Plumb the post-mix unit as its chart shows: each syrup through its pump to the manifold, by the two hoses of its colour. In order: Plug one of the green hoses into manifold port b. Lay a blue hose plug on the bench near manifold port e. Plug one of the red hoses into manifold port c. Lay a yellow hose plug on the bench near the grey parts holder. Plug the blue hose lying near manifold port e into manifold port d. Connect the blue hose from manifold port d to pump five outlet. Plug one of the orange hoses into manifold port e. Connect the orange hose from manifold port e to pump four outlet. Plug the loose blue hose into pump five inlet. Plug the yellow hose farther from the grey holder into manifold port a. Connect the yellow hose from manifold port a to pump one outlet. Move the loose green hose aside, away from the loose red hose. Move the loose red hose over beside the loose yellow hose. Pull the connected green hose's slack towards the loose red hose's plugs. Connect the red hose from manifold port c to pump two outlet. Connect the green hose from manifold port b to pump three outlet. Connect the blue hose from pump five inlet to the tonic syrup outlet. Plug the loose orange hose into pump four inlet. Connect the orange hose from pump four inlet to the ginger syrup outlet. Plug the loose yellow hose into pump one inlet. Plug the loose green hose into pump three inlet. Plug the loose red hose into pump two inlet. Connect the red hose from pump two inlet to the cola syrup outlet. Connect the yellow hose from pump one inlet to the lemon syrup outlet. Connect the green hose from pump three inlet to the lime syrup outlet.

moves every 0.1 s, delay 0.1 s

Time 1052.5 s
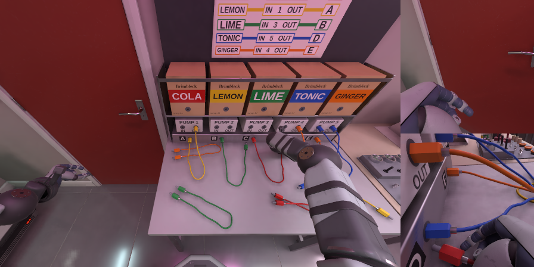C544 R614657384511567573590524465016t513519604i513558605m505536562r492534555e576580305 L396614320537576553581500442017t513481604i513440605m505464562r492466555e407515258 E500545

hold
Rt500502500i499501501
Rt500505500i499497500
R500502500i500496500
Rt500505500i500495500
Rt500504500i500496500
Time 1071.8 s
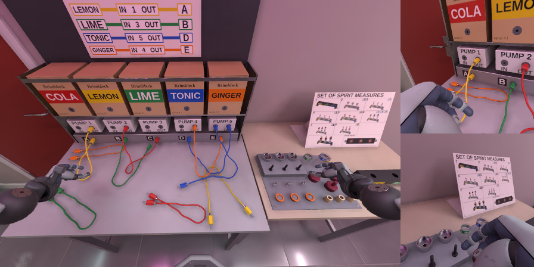C544 R601613320464577553582500557017t513519605i512560605m506536562r492534556e622593224 L396615320537577552581500442017t513481604i513440605m505464562r492466555e407515258 E500545

hold
L509504511500498499500e515502526
L516511525499495497500e530505548
L524515539499493495500e543508555
L530514547499491493500
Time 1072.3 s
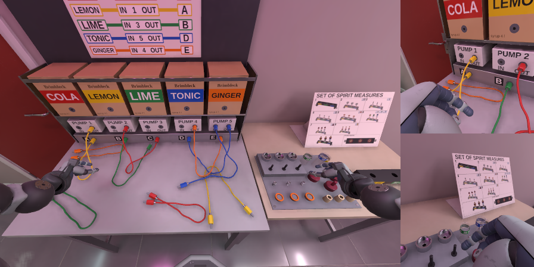C544 R601613320464577553583500556017t513519605i512560605m506536562r492534556e622594224 L401618328537576553584497446017t513481604i513440605m505464562r492466555e413516269 E500545

L534513549500490492500e559513543
L534511548500488491500e553515533
L532511547500488491500e546518527
L530514545501488492500e538522524
L526521540501489493500e527527523
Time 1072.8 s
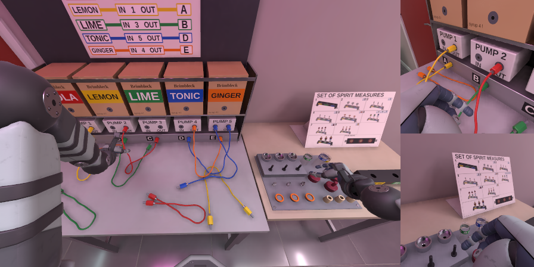C544 R601613320464577553583500556017t513519605i512560605m506536562r492534556e621594224 L418625354537571560591484463017t513481604i513440605m505464562r492466555e440523289 E500545

L520526532501490493500e518529522
L512524521501493495500
L506518510501496497500
L502509503
L500502499500499500500
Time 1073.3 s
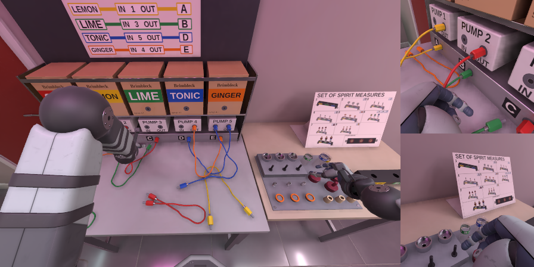C544 R601613320464577553583500557017t513519605i512560605m506536562r492534556e621593223 L427636366535567565594476475017t513481604i513440605m505464562r492466555e449536299 E500545

hold
hold
hold
hold
L498500499
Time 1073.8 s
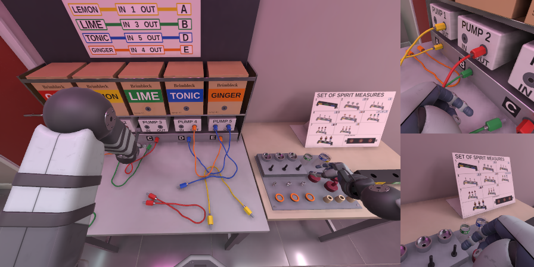C544 R601613320464577553582500557017t513519605i512560605m506536562r492534556e621594223 L427636367534568565594476475017t513481604i513440605m505464562r492466555e449537299 E500545

L498500499
L498500499
hold
hold
L497502511500501499500
L496506523
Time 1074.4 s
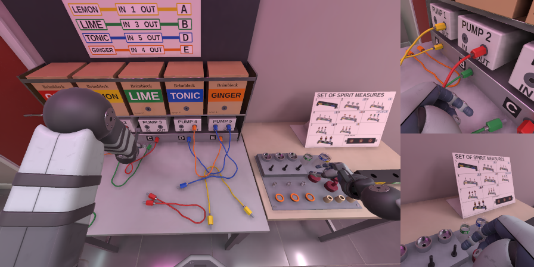C544 R601613320464577553582500557017t513519605i512560605m506536562r492534556e621594223 L426636367534568565594476475017t513481604i513440605m505464562r492466555e449537300 E500545

L495512530500501500500
L496519529500502500500
L497526518
L498530505
L500527499
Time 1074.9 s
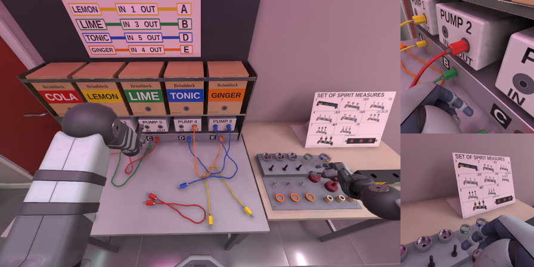C544 R601613320464577553582500557017t513519605i512560605m506536562r492534556e621594223 L425643380536568564593476473017t513481604i513440605m505464562r492466555e445549305 E500545

L500523498
L499518499
L499515499
L499512499
L499508499
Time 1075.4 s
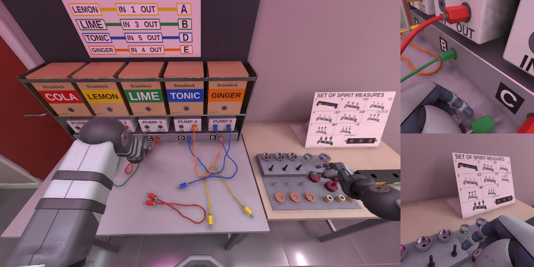C544 R601613320464577553582500557017t513519605i512560605m506536562r492534556e621594223 L425657380536568564593476473017t513481604i513440605m505464562r492466555e445559309 E500545

Le502505501
Li499499501
Li499498501
hold
L500503499499500499500t500499500i499499500
Lt500495500i499503500
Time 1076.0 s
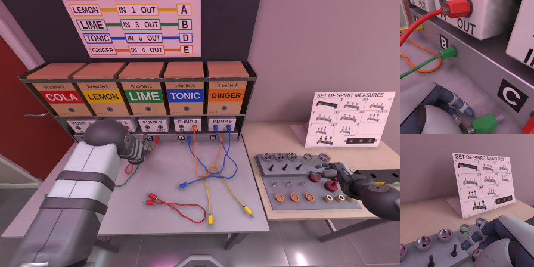C544 R601613320464577553582500557017t513519605i512560605m506536562r492534556e621594224 L425658381536567565593476473016t513481604i514442605m505464562r492466555e445561309 E500545

Lt500492500
L501503498t500496500
Lt500496500i500503500
Lt500501500
Lt501490497i501508498m500500499r500500499
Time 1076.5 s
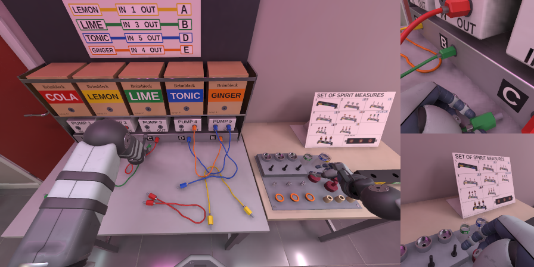C544 R601613320464577553583500557017t513519605i512560605m506536562r492534556e621594224 L425659381536567565593476473008t513476605i514446605m505464562r492466555e445561309 E500545

Lt502477491i503519492m500500497r500500497
Lt503468485i504527486
L499496498t503470486m500500497
L498490498500500500500m500500497r500500498
L498484498t504474488i503524488r500500498
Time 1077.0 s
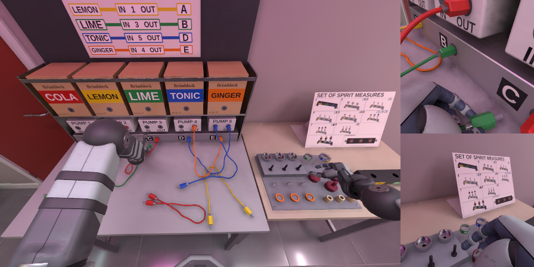C544 R601613320464577553583500557017t513519605i512560605m506536562r492534556e621594223 L425658380536568564593476473004t512473604i515448604m505463559r492466552e445561309 E500545

L498480497501500500500t504481493i501517493m500500497r500500498
L499477494t505488496i501511496r500500498
L499476493m500500497r500500498
L499480494i502511497r500500498e505483494
L499486495t502487496m500500498r500499498
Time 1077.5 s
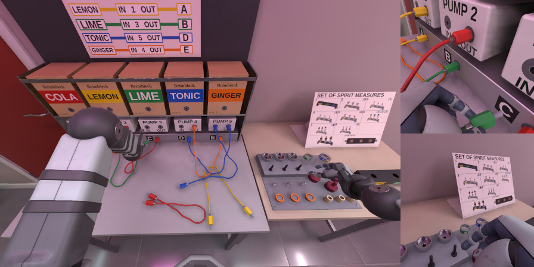C544 R601613320464577553582500557017t513519605i512560605m506536562r492534556e621594223 L425647378536567565593476473005t513473604i514448604m506463555r492466549e445551306 E500545

hold
L499498499
L499500499t501488496i501513495m500499499r500499499
hold
hold
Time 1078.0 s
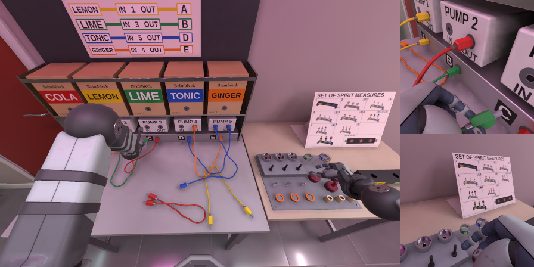C544 R601613320464577553583500557017t513519605i512560605m506536562r492534556e621594223 L425645377536567565593476473005t514473604i513447605m506463553r492465547e446548305 E500545

hold
L504491496499498498500
L508482494497496495500
L514475491495494492500
L517472490495492489500
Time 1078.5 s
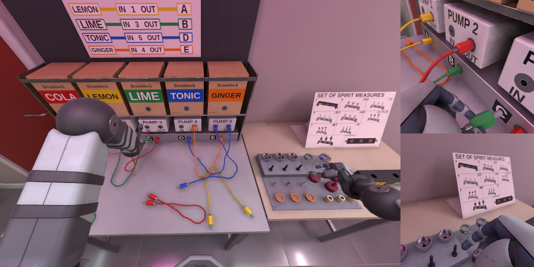C544 R601613320464577553582500557017t513519605i512560605m506536562r492534556e621594223 L427640376537567564593471478006t513473604i513448604m506462552r492464547e447544303 E500545

L522473490495491487500
L526477492495491486500
L529485496496491485500
L528492502498491486500
L519499511499494490500
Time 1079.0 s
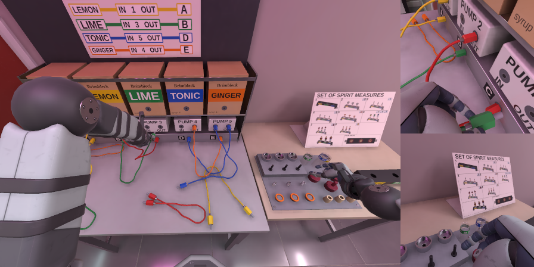C544 R601613320464577553583500557017t513519605i512560605m506536562r492534556e621594224 L441628373542563566585447496006t512473604i513448604m506462552r492464547e447531296 E500545

L509503517t501486496i502513496
L502505516500499498500
L500504511
L499502504
hold
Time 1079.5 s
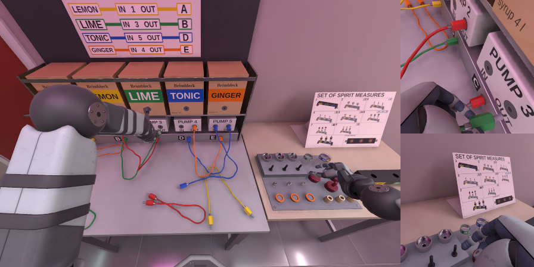C544 R601613320464577553583500557017t513519605i512560605m506536562r492534556e621594223 L446630380543560567581441500005t511473604i513447605m506462552r492464547e447535298 E500545

hold
L499499499
hold
hold
hold
